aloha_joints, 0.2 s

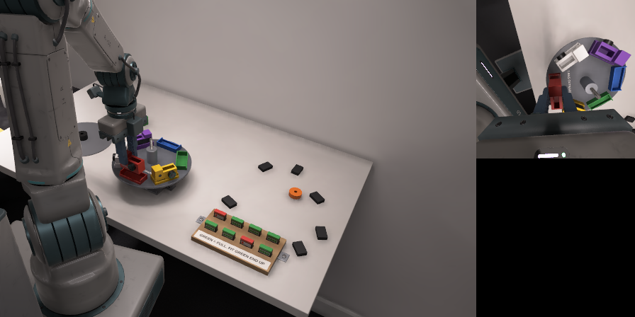R joints -45 5 -38 136 1 42 -67, 372 41 128, -2 -5 -100, 96 -28 0, 23. Torso joints 486. Camera -363 -355 759, 78 14 -61, 23 -97 8
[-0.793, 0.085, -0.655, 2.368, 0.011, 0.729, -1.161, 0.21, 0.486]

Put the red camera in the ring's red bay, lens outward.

[-0.783, 0.107, -0.647, 2.380, 0.027, 0.700, -1.211, 0.13, 0.486]
